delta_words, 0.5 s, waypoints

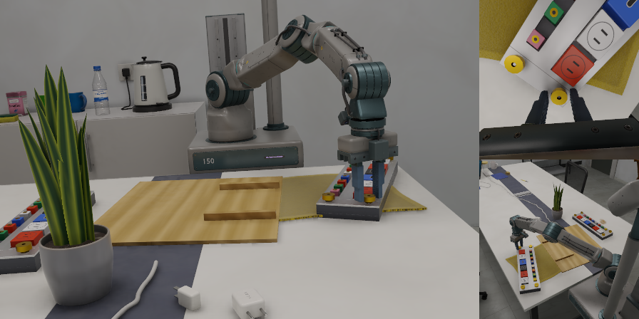R 237 304 962, 0 100 0, 93 0 38, 33. Base. Camera 355, -2 22 98, 100 7 0

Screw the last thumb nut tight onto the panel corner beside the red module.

R up 8 near 1 ccw 57 B500500500
